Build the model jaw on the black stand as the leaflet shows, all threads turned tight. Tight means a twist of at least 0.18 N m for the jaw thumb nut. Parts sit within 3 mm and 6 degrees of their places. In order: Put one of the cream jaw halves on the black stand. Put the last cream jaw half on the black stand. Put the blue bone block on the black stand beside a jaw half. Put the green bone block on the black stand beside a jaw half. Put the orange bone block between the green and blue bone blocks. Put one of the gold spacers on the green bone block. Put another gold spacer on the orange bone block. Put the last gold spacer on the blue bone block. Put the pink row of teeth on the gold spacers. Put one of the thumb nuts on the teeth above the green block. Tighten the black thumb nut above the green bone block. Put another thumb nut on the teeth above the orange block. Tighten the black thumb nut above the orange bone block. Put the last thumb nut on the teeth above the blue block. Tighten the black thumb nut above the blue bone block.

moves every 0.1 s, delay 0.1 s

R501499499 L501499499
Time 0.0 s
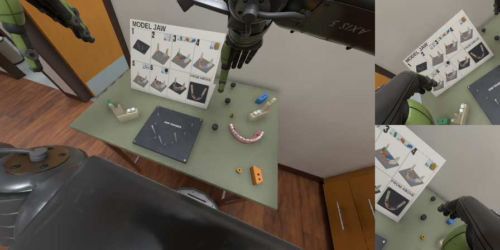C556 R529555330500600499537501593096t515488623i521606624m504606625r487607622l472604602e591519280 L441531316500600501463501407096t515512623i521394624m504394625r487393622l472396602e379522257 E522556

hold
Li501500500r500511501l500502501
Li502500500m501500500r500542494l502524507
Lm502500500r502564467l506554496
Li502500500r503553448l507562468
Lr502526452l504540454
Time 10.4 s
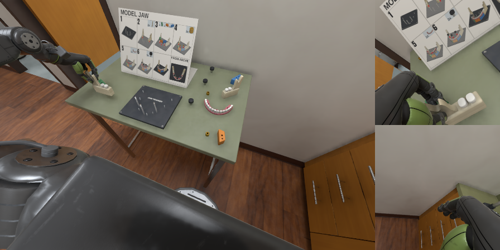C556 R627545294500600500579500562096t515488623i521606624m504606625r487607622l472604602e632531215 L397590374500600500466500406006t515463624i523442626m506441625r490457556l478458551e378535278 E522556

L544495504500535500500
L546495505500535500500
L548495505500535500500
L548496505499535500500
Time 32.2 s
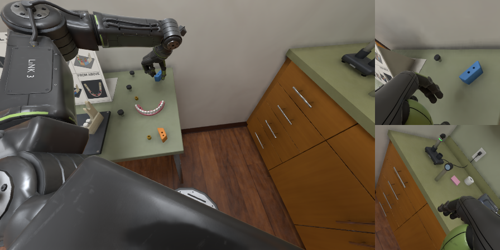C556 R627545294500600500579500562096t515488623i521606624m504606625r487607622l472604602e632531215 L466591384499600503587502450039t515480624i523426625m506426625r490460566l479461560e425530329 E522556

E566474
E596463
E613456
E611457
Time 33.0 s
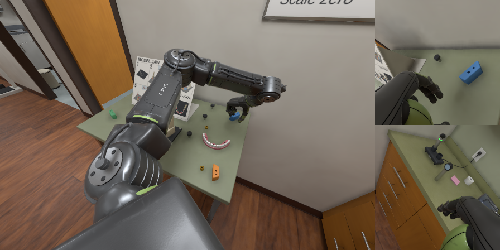C542 R639550204500600500600500503096t515488623i521606624m504606625r487607622l472604602e596536138 L563596372501600503540502408039t515480624i523426625m506426625r490460566l479461560e498535352 E558542

hold
hold
hold
hold
L502501508500499500500
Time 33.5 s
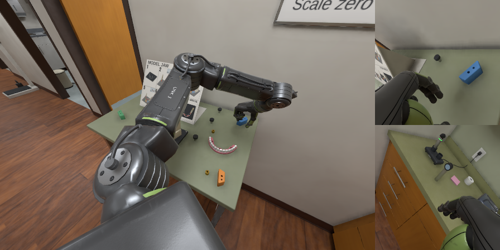C541 R639550200500600500600500500096t515488623i521606624m504606625r487607622l472604602e593536135 L568597370501600503537502407039t515480624i523426625m506426625r490460566l479461560e502535352 E560541

L507504518500498500500
L514508529499496500500
L519510539499495500500
L520511543500494500500
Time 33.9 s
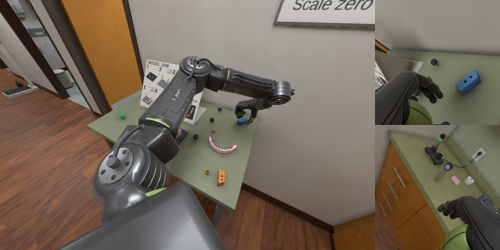C541 R639550200500600500600500500096t515488623i521606624m504606625r487607622l472604602e593536135 L571598377501600502540501408039t515480624i523426625m506426625r490460566l479461560e506537351 E560541

L519511541500494500500
L514508531500496500500
L509504521501497500500
L504501510
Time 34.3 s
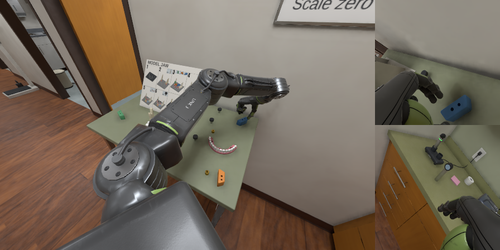C541 R638550200500600500600500500096t515488623i521606624m504606625r487607622l472604602e592536134 L579603394500600501547501412039t515480624i523426625m506426625r490460566l479461560e518544346 E560541

hold
hold
L498499500500500499500
hold
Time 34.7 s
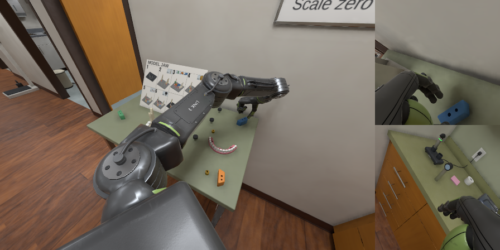C541 R638550200500600500600500500096t515488623i521606624m504606625r487607622l472604602e592536134 L581604396500600501548501412039t515480624i523426625m506426625r490460566l479461560e522546345 E560541

L499499500
L499500500t500497500i500504500m500503500
L499506499t501493499i500503500m500503499r500500499l500500499
L498513499500499500500t500497500i500503500m500503500r500500501l500499500
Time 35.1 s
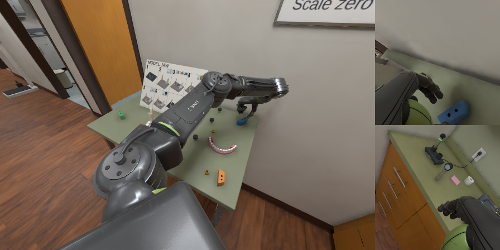C541 R638550200500600500600500500096t515488623i521606624m504606625r487607622l472604602e592536134 L580604396501600501548501412037t515479624i523427625m506427625r490460566l479461560e521546345 E560541

L498519499t501492499i500503500m500504499r500500499l500500499e506508498
L498522500t500502500i501500500m500499500r500500501l500500501
L498520500m500500501
L498516499t499504501i500499500m500499501
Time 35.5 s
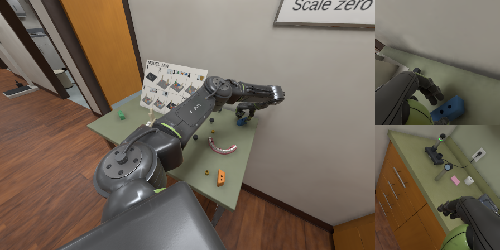C541 R638551200500600500600500500096t515488623i521606624m504606625r487607622l472604602e592536134 L580612396500600501549501413028t516473624i524430625m506430625r490460566l479461559e522549344 E560541

L499507499t500502501
hold
hold
Lt500494500i500504500m500506500
hold
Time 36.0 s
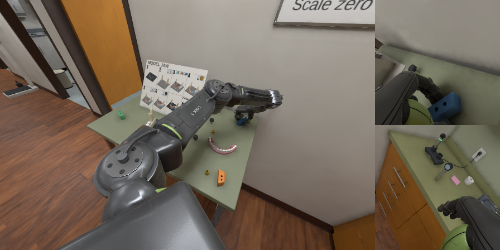C541 R638551200500600500600500500096t515488623i521606624m504606625r487607622l472604602e592536134 L580616396500600501549501413033t515478625i524429625m506429626r490460567l479461560e523552344 E560541

Lt500494500i500505500m500506500
Lt500495500i500505500m500506500
Lt500500499m500503500
Li500505500m500501499
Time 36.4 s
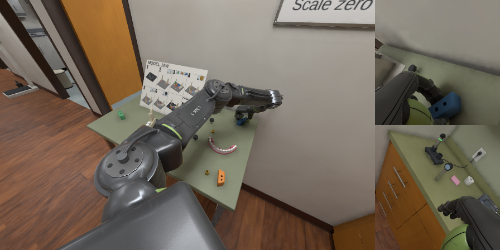C541 R638551200500600500600500500096t515488623i521606624m504606625r487607622l472604602e592536134 L580616396500600501549501413021t515472625i524435625m507436626r490460567l479461560e523552344 E560541

Lt500494499i500501500m500504499r500500499l500500499
Lt501483496i499505498m499508497r500500497l500500498
Lt502474492i499508497m499512495l501500497
Lt503473490i498511496m499513494r500500497
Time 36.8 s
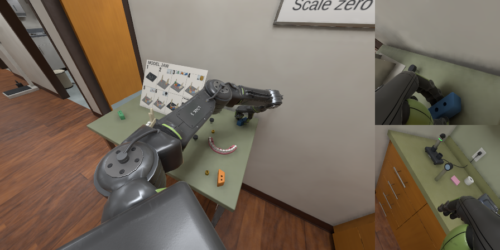C541 R638551200500600500600500500096t515488623i521606624m504606625r487607622l472604602e592536134 L580616396500600501549501413019t515471624i524436625m506437626r490460565l478461559e523552344 E560541

Lt502474491i498512496m499514494r500500497l501499497
Lt502475491r500500497
Lr500500497l501500498
Lr500500497l500500498
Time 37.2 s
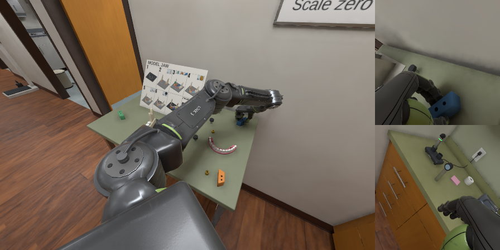C541 R638551200500600500600500500096t515488623i521606624m504606625r487607622l472604602e592536134 L580616396500600501549501413018t515470624i523436625m505437626r490460562l479460556e523552344 E560541

hold
Lr500499497l500500498
hold
L498499500t501475491r500499498l500499498
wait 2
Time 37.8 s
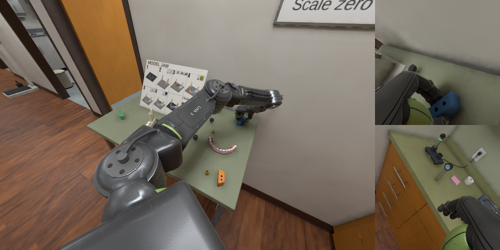C541 R638551200500600500600500500096t515488623i521606624m504606625r487607622l472604602e592536134 L580616396500600501549501413018t515470624i523436625m505437626r490459557l479460552e522552344 E560541

Lr500499499l500499499
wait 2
L499489499500501500500r499498499
L499481497500504500500
L499482489500513500500
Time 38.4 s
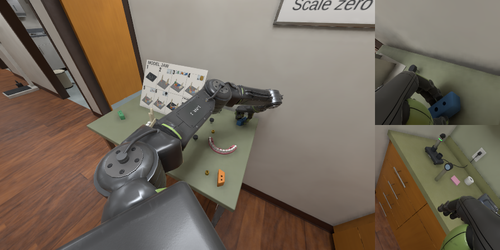C541 R638551200500600500600500500096t515488623i521606624m504606625r487607622l472604602e592536134 L580615396500600501548501413018t515470624i523436625m505437626r490458556l478458551e522551345 E560541

L500487480500523500500
L500490475500531500500e469482514
L501491472499534500500e469484512
L501491471499535500500e470488510
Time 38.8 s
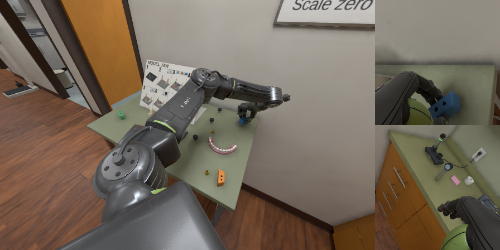C541 R638550200500600500600500500096t515488623i521606624m504606625r487607622l472604602e592536134 L581609389500600502519502402018t515470624i523436625m505437626r490457556l478458551e511543350 E560541

L502490471500536500500
L501491471500536500500
L501490471499535500500
L501491472499535500500
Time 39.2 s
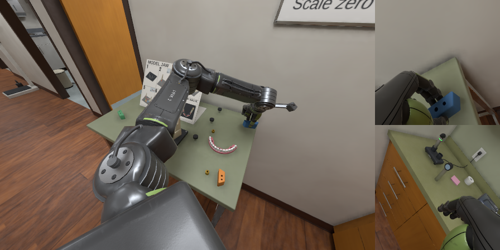C541 R639550200500600500600500500096t515488623i521606624m504606625r487607622l472604602e593536135 L582605376500600502466502406018t515470624i523436625m505437626r490457556l478458551e498539354 E560541

L502491472499536500500e479499504
L502491472499536500500e481499503
L501491472499535500500t500475491e485499502
L501491472499535499500e489499501
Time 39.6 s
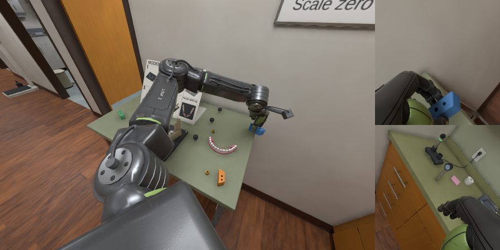C541 R639550200500600500600500500096t515488623i521606624m504606625r487607622l472604602e593536134 L583603365500600501427500432018t515470624i523436625m505437626r490457556l478458551e489539356 E560541

L501491472500535499500e492501501
L501491472500536500500
L501491472500536500500
R499499500 L501491472499536500500
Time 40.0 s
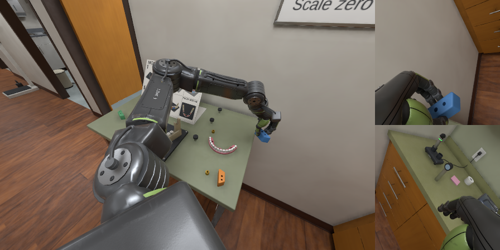C541 R639550200500600500600500500096t515488623i521606624m504606625r487607622l472604602e593536134 L584599352500600501401500485018t514470624i523437625m505437626r490457556l478458551e485540356 E560541

L502491472499536500500
L502492472500536500500
L501492471500536500500e519505498
L501491471500535500500e522502496
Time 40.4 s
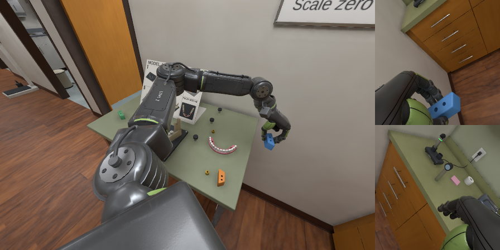C541 R639550200500600500600500500096t515488623i521606624m504606625r487607622l472604602e593536134 L585596341499600500405499531018t514470624i523437625m505437626r490457556l478458551e489543356 E560541

L502491471499536499500e526504495
L501491471499537500500e531504493
L501491472500536500500
L501492472500536500500
